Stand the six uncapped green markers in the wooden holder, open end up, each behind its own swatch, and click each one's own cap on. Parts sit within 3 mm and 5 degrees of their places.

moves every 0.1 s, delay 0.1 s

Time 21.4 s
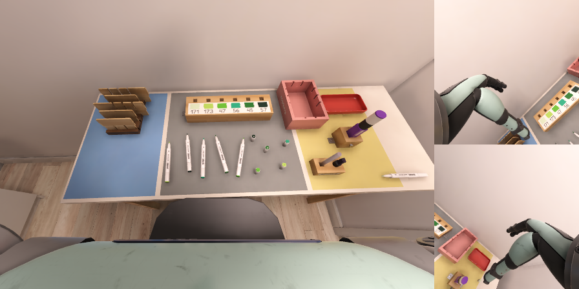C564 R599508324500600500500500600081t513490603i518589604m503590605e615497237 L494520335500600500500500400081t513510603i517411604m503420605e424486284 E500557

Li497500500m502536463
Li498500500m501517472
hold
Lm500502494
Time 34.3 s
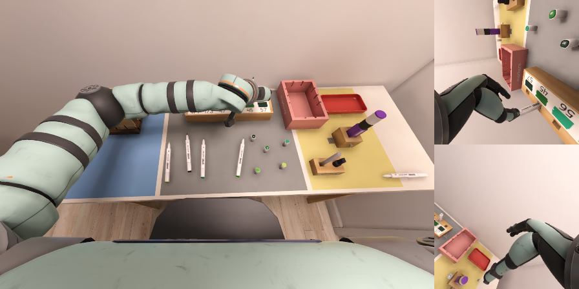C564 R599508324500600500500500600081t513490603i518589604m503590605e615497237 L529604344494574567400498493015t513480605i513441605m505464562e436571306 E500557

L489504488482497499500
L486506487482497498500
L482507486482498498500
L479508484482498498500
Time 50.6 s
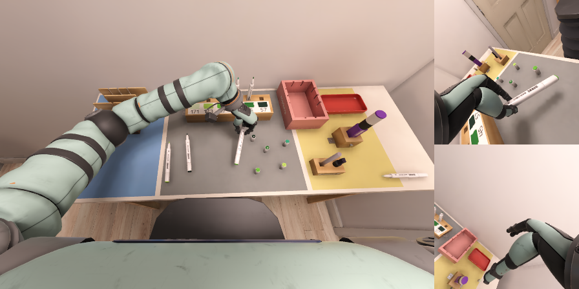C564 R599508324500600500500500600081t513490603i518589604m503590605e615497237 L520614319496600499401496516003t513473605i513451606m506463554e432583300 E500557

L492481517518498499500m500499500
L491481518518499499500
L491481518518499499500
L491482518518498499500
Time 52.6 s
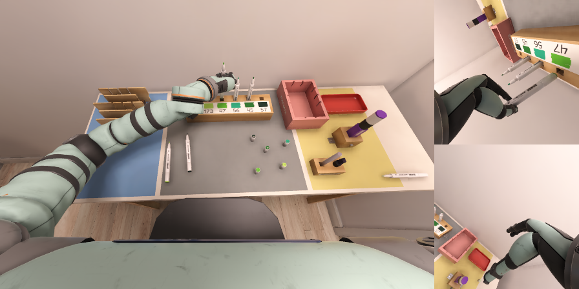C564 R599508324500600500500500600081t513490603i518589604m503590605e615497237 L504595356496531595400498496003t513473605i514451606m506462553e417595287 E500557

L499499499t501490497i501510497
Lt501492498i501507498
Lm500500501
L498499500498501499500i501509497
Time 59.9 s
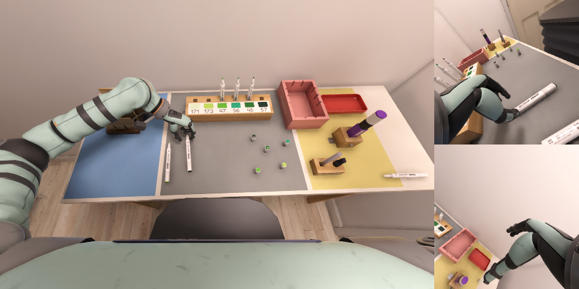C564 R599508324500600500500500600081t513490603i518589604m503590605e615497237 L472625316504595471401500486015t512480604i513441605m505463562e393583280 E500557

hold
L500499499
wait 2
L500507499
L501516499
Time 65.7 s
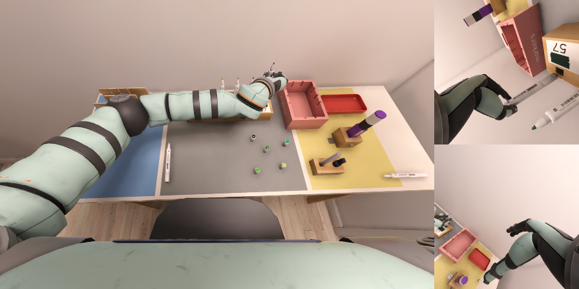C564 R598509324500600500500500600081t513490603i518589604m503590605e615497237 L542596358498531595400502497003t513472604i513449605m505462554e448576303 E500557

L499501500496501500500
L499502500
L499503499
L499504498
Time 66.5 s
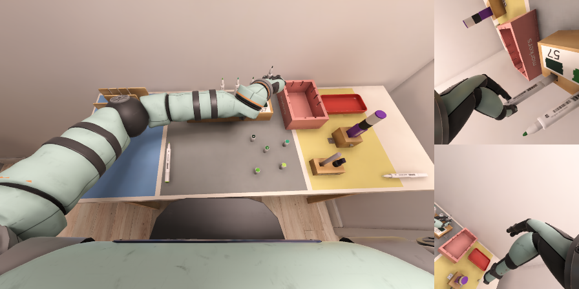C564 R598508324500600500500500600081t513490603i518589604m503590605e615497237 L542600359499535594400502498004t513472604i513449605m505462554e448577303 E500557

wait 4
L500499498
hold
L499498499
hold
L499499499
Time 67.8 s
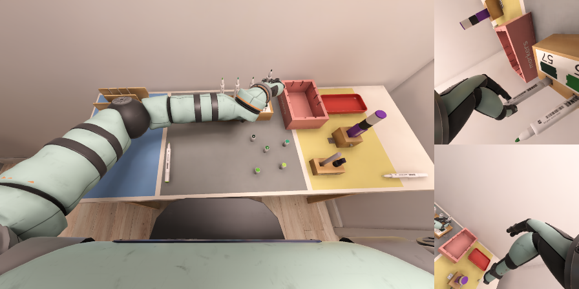C564 R598508324500600500500500600081t513490603i518589604m503590605e615497237 L543604358499535594400502498003t513472604i513449605m505462554e449579302 E500557

L498513499
L499508499
L499503498
hold
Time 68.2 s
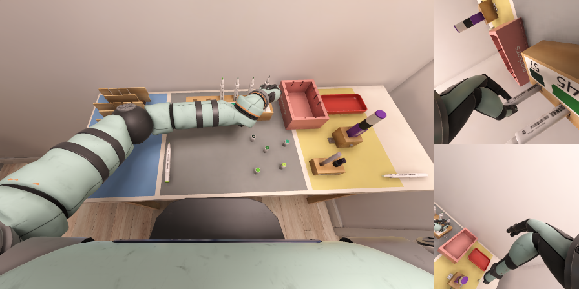C564 R598508324500600500500500600081t513490603i518589604m503590605e615497237 L543609358499535594400502498003t513472604i513449605m505462554e449581300 E500557

L499498499
hold
Lt501496499i501505499m500500501
L499499499t500499500i500502500
Lt500501500i500499500m500500499
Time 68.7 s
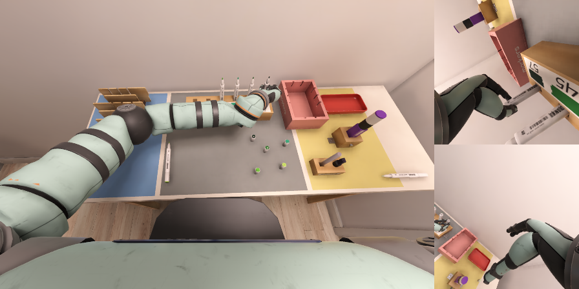C564 R598508324500600500500500600081t513490603i518589604m503590605e615497237 L543609358499535594400502498004t513472604i513449605m505462554e449581300 E500557

Lt500501500m500500499
Lt500502500i500498500
L499497499t500502500i500497500
L499496498t500505500i500495500m500500502
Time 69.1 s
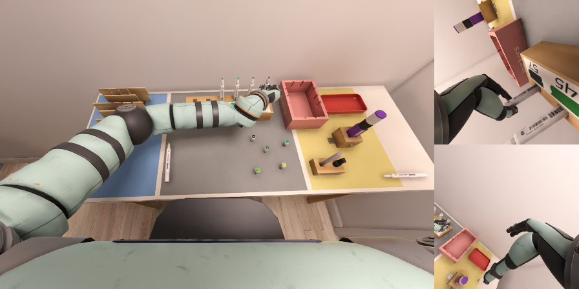C564 R598508324500600500500500600081t513490603i518589604m503590605e615497237 L543609358499535594400502498007t513475604i513447605m505462553e449581300 E500557

L499495494t500505500i500495500m500500503
L499493488m500500505
L499490482m500500505
L499489480t500501500m500500505
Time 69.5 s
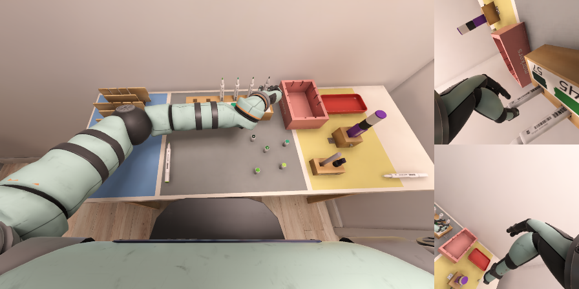C564 R598508324500600500500500600081t513490603i518589604m503590605e615497237 L543607354499535594400502498014t513479604i513442605m506463558e448582300 E500557

L499492486i499499500m500501504
hold
hold
hold
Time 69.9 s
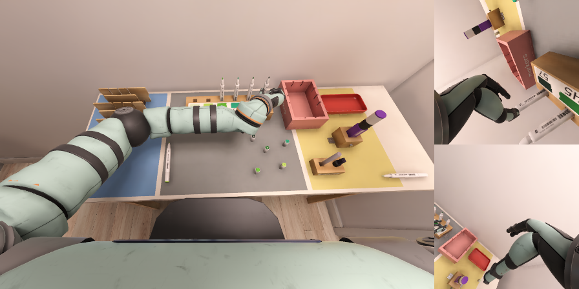C564 R598508324500600500500500600081t513490603i518589604m503590605e615497237 L543605351499535594400502498014t513479604i513441605m506464562e447583300 E500557

L499498499
hold
Ri499500500m500494500
Ri497500500m500472495
Ri496500500m501453477
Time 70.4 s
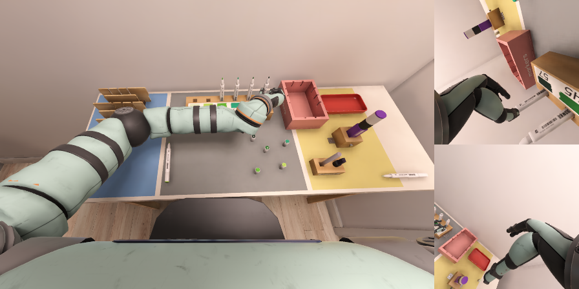C564 R598508324500600500500500600081t513490603i517589604m503580605e615497237 L543605350499535594400502498014t513479604i512441605m506464562e447583300 E500557

Ri496500500m502456463
Rm503475466
hold
Rm500498493
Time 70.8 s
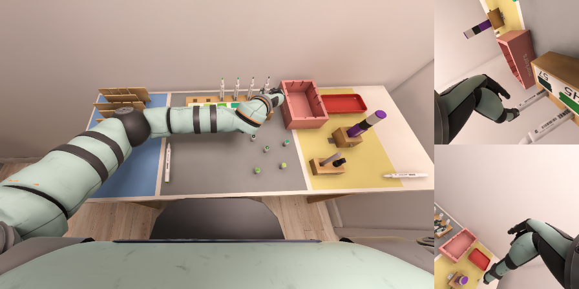C564 R598508324500600500500500600060t513490603i513588604m505537567e615497237 L543605350499535594400502498014t513479604i512441605m506464562e447583300 E500557

Rm500500495
R500499498500501499500t500502501i500497501 L497498498499501499500
R507503498500505495500t500508501i500492501 L486496492496505497500e479494505
R514507498501510490500t500512501i500488501 L473494486494509496500
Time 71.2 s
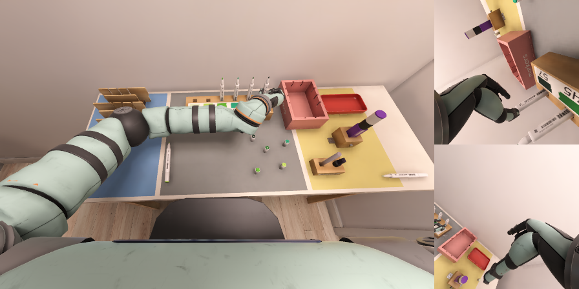C564 R600509324503600500503500600057t513491604i513584605m505537562e615497236 L540605349502537593400503501014t513479604i512441605m506464562e443582301 E500557

R518512497501513488500t500512501i500490500 L460494483493512496500
R521516496500513487500i500494499 L452495482492513496500
R525521495499513486500t500506499i500494499 L449495483492513497500
R527524494499513486500t500503498i500490499 L449495484492513499500
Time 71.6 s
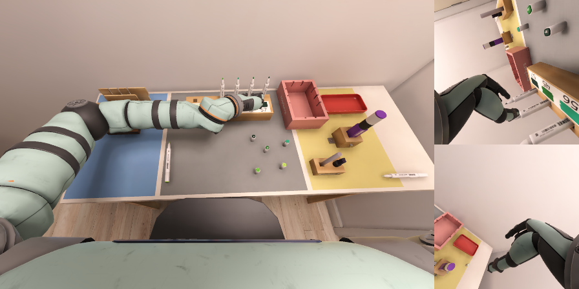C564 R611517323522597497522498597038t513504605i513573606m505537562e617498234 L522603342521547586402510519014t513479604i512441605m506464562e418576300 E500557

R529528493499513486500t500507499i500489500 L450494485493513499500
R531531492499512486500t500510500i500489500 L450494485493512500500
R532535490498511486500t500511500i500495500 L449494486493511501500
R532538489497511486500t500507500 L448493487494511501500
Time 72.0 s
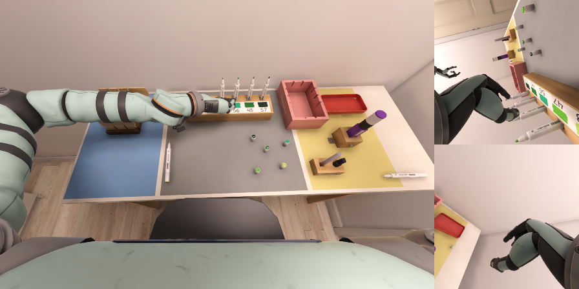C564 R625531320541591490539493592023t513514605i513560605m505537562e621503232 L501601335536555576407513535014t513479604i512441605m506464562e395560294 E500557

R531539487496510487500t500511498i501487497m500500499 L448492488494511501500
R529540486496508488500t499500500i500498500m500499500 L449491488494512502500
R528541485496505489500t500502500i500498500m500500501 L449491488495512502500
R527542484496504491500t501517495i502486495m500500499 L449491489495511503500
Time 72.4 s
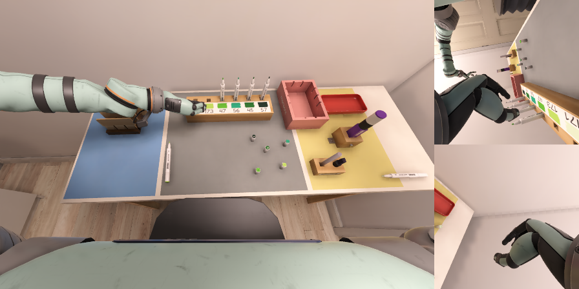C564 R640549315555581480548490587015t513519604i513556605m505536562e621503231 L479598329547561564414514549014t513480604i512441605m506464562e383538284 E500557

R523543483496502492500t500501500i499503500m500501500 L449490490495511504500e488463477
R521544482496500492500i499506501 L449489490496511504500e489473476
R518545480495498494500m500500501 L449490491496511505500
R515545479495495495500 L449489491496511506500
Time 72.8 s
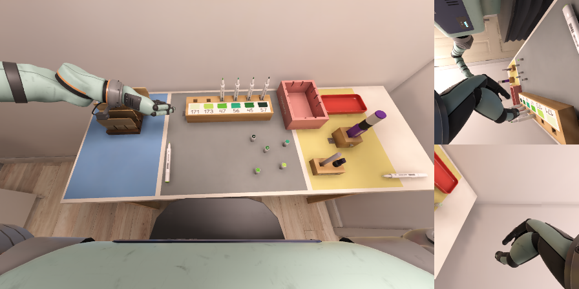C564 R649569307563573474547490588013t513521604i513557605m505537562e622504232 L458595325553567553422513562014t513480604i512441605m506464562e378525273 E500557

R512546478496493496500 L449489491496512506500
R509546477496491497500 L449488492497512506500
R506546476496488498500 L449488493497512507500
R503546476496485499500 L450487493498513508500
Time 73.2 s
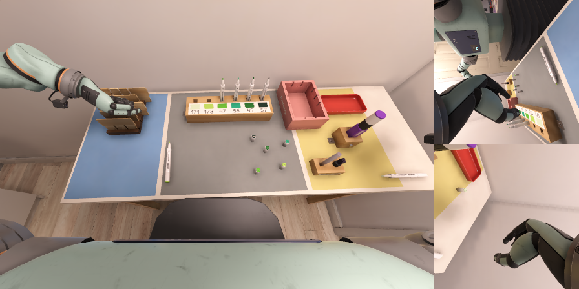C564 R654590298570568479534494594015t513520604i513558605m505537563e624507234 L436590321555573540433509574014t513480604i512441605m506464562e375521265 E500557

R499545477496483500500 L451487494498514509500
R496543478497482501500 L453488494498514509500
R494543481498482502500 L460494496499513509500
R493543484498483502500 L470499498500511509500
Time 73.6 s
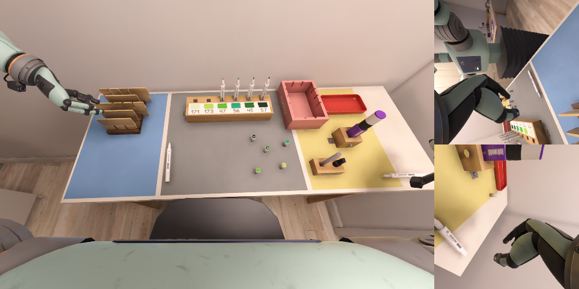C564 R653611289573568495508499600015t513520604i513558605m505537563e628514235 L416586319552581528448503586014t513480604i512441605m506464562e375520263 E500557

R495540489499488502500 L483500499500507506500
R497533495500493501500
R498518498
R499504499
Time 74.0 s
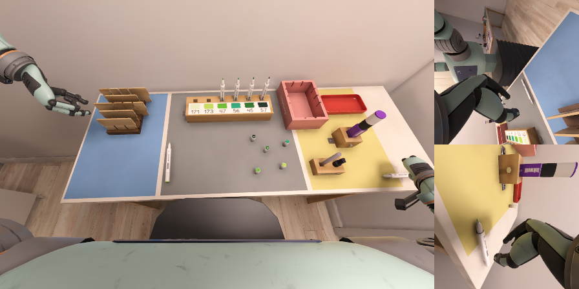C564 R651625286572570503496500600015t513520604i513558605m505537563e631525236 L412587319550583525454501589014t513480604i512441605m506464562e375520264 E500557

hold
hold
hold
hold
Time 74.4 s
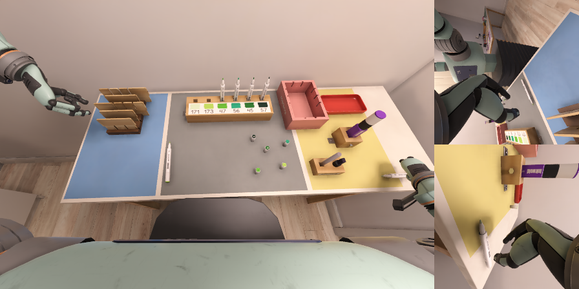C564 R651625286572569503496500600015t513520604i513558605m505537563e632525237 L412587319549583525454501589014t513480604i512441605m506464562e375520264 E500557

R501497499 L501499499
hold
hold
hold
R495509500500501500500
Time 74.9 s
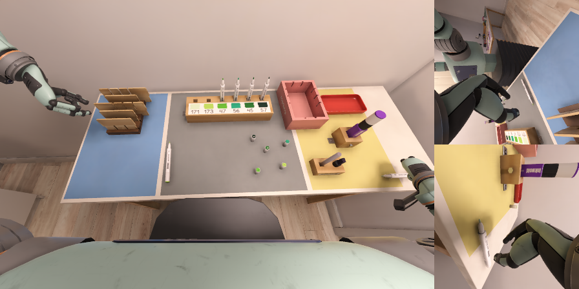C564 R651625286572569503496500600015t513520604i513558605m505537563e632524237 L412587319549583525454501589014t513480604i512441605m506464562e375520264 E500557

R491519500500503501500
R493520500500503501500
R497518500500503500500t500503500i500498500
R499513500t500505500i500496500
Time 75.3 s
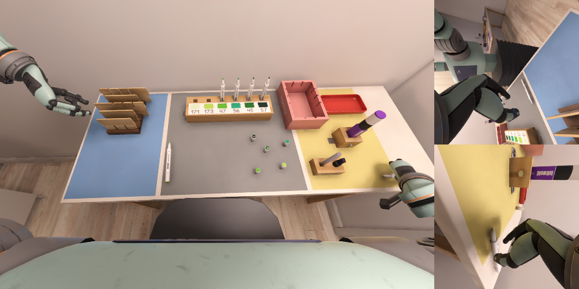C564 R649634286571570500500500600015t513520604i513558605m505537563e634534238 L412587319549583525454501589014t513480604i512441605m506464562e375520264 E500557

R499506500
R499502499t500504500i500496500
Rt500503500i500496500
Rt500504500i500496500
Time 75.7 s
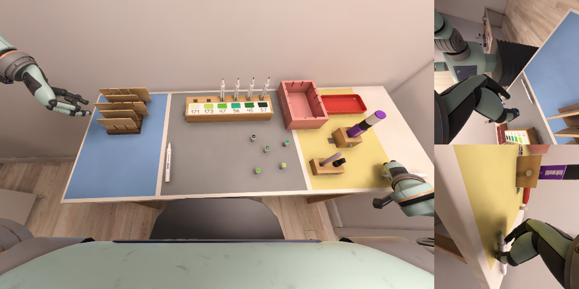C564 R649636286572570499501500600008t512525604i513554605m505537563e634536238 L412587319549583525454501589014t513480604i512441605m506464562e375520264 E500557

Ri501495500 L500499499
Rt501504500i501494500
Rt500504500i501494500
R501498499t501503499i501495498
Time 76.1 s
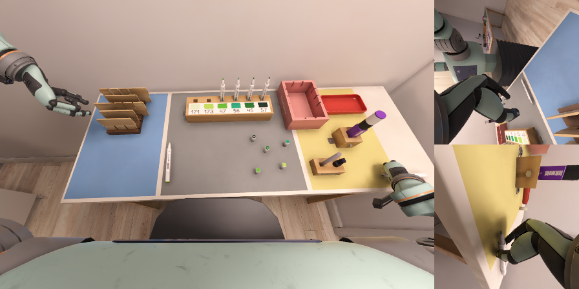C564 R649636286572570500501500600004t512528605i513552606m505537563e634536238 L412587319549583525454501589014t513480604i512441605m506464562e375520264 E500557

R500493499t501507497i502491496m500500498
R500486499t501511496i502488495m500500497
R499477499t501508498i501493498
R497471500500501501500t500506499i500495499m500500497
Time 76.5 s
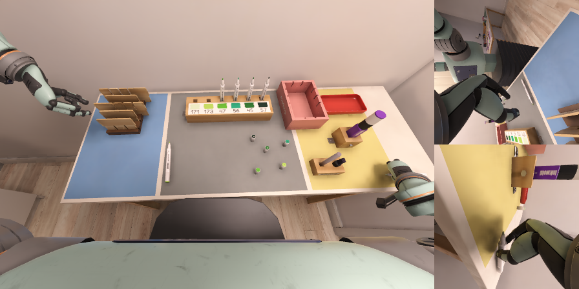C564 R648630286571570499501500600003t513528604i513550605m506537560e633531237 L412587319549583525454501589014t513480604i512441605m506464562e375520264 E500557

R485476505499501503500m500500497
R472484511498501506500
R465489516497502511500m500500497
R462489518495504515500
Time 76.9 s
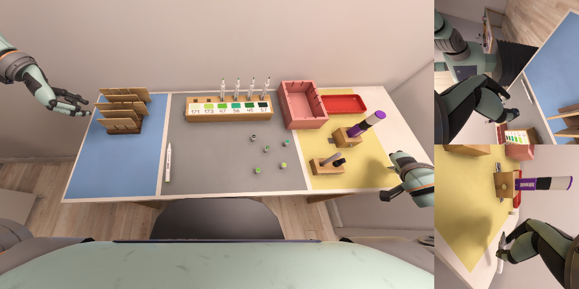C564 R638623291564577496503503600004t512528605i513551606m506537557e632524238 L412587319549583525454501589014t513480604i512441605m506464562e375520264 E500557

R460489518494504517500t501507498i501493498m500500498
R458488517495504518500t501508497i501492497m500500498
R457488518496504519500t501510497i501490497m500500498
R457488519497504519500t501511496i502489496
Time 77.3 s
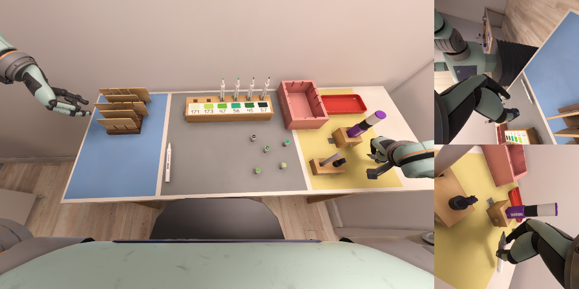C564 R619619299541590485507513599003t513528604i513550605m506537554e631524239 L412587318549583525454501589014t513480604i512441605m506464562e375520264 E500557

R456487519497505519500t501512496i502488496m500501498
R454487519497505518500t501513495
R453487520498504518500
R454487520499504517500t502512496
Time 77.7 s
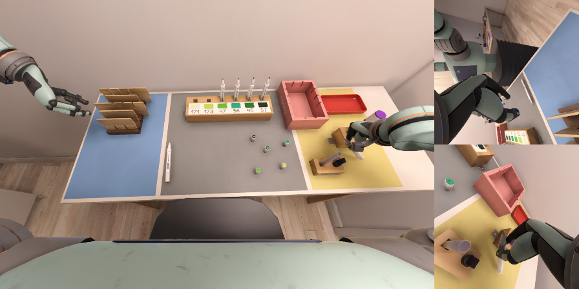C564 R598614308514597479509519598003t512529604i513550605m506538553e633530244 L412587318549583525454501589014t513480604i512441605m506464562e375520264 E500557

R454487519499504516500i502487495
R454487519500504516500e498521524
R453486519501503516500e496518527
R453486519501503515500e494520528
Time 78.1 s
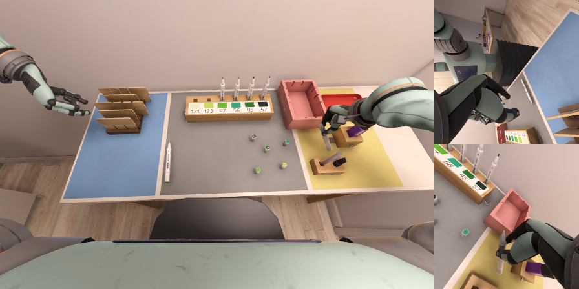C564 R576607316490597479510522597003t513528604i513550605m506538553e632539254 L412586318549583525454501589014t513480604i512441605m506464562e375519263 E500557

R453486520502503514500e492523529
R453487519502502514500
R453486519503502513500
R454486519503502513500
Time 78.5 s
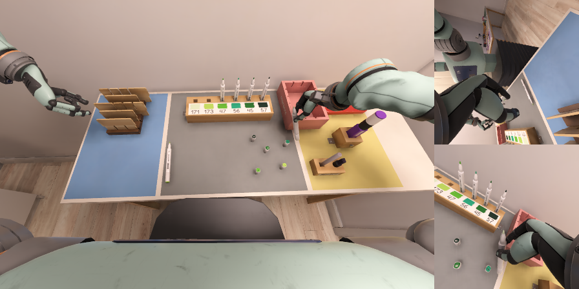C564 R554603325470594482509522597003t513528604i513550605m506538553e627549268 L412587318549583525454501589014t513480604i512441605m506464562e375520264 E500557

R453486519504501513500
R453486519504501512500
R454486518505500511500
R454486518505500511500
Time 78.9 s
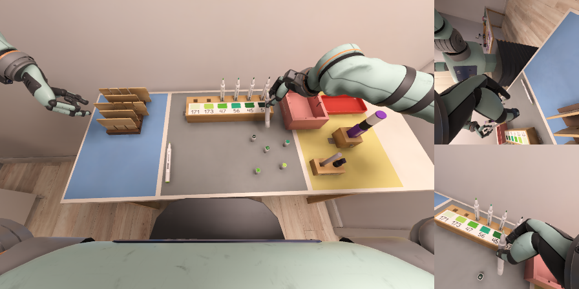C564 R533597334453587487506518598003t513528604i513550605m506538553e618558281 L412587318549583525454501589014t513480604i512441605m506464562e375520263 E500557

R453486519505500511500
R453487519506499510500
R453488519507498510500
R453488520507498510500
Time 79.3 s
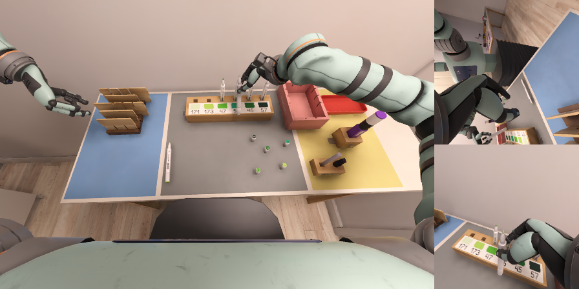C564 R511591343441580492502512599003t513528604i513550605m506538553e604565292 L412587318549583525454501589014t513480604i512441605m506464562e375520263 E500557

R453488520506498509500
R453491520506498508500
R453495520506498507500
R455501519505498505500
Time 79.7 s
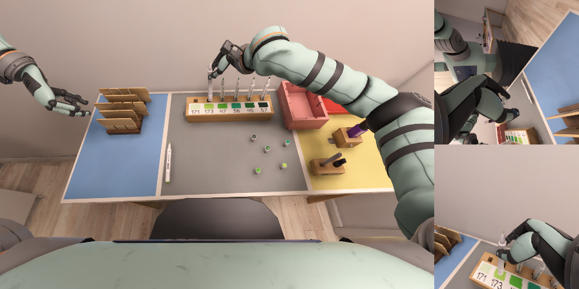C564 R490587352432573495497504600003t513528604i513550605m506538553e587570301 L412587318549583525454501589014t513480604i512441605m506464562e375520263 E500557

R468513513504499503500
R483522507
R495516503
R500505500t501511497i502490497
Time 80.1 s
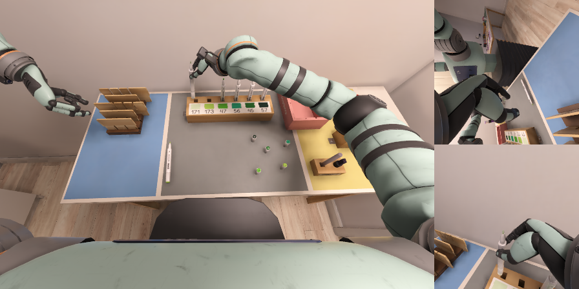C564 R480594356430571496496501600003t513528604i513550605m506538553e578575302 L412587318550583525454501589014t513480604i512441605m506464562e376520263 E500557

R502500499t500507498i501494498
Rt500505499i501495499m500499501
hold
Rm500499502
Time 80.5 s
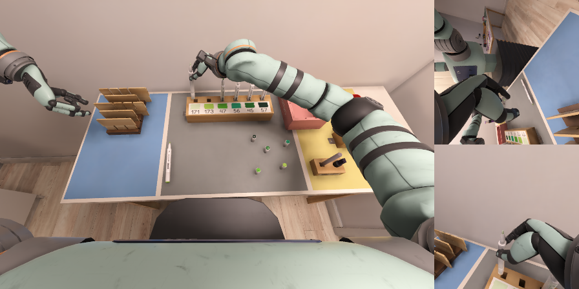C564 R479595357430571497496501600004t512528604i513551606m506537553e577576302 L412587318550583525454501589014t513480604i512441605m506464562e375520263 E500557

hold
R502498499
hold
hold
hold
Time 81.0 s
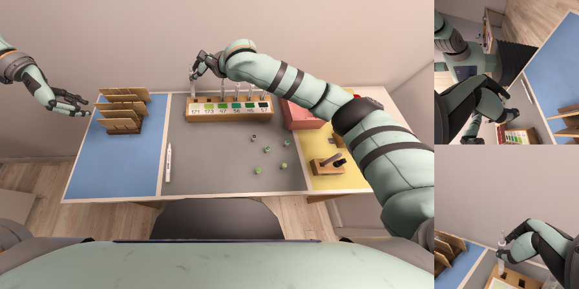C564 R480595357430571497496501600004t512528604i513551606m506537555e577576302 L412587318550583525454501589014t513480604i512441605m506464562e375520263 E500557

R501499499500499497500
R501500500500499494500
R501502500500500495500
R500504499500500497500
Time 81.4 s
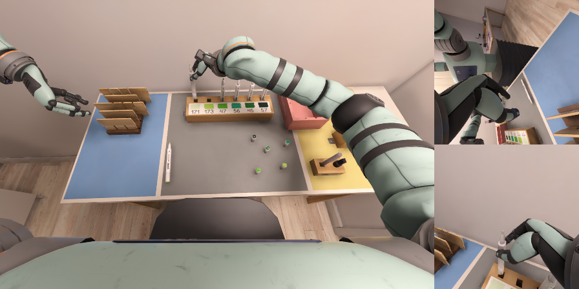C564 R480596357434575496496501600004t512528604i513551606m506537555e576574303 L412587318550583525454501589014t513480604i512441605m506464562e375520263 E500557

R501504499
R501505499
R501506498
R501505498
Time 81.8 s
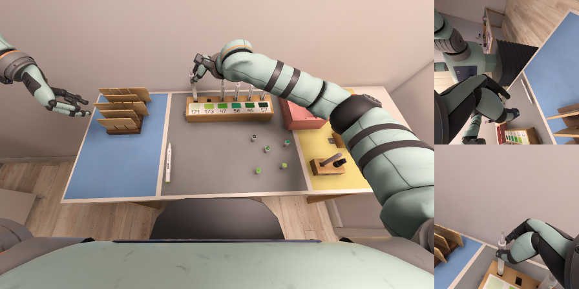C564 R480599357435576496496501600004t512528604i513551606m506537555e576575302 L412587318550583525454501589014t513480604i512441605m506464562e375520263 E500557

R501502499
R501500499
hold
hold
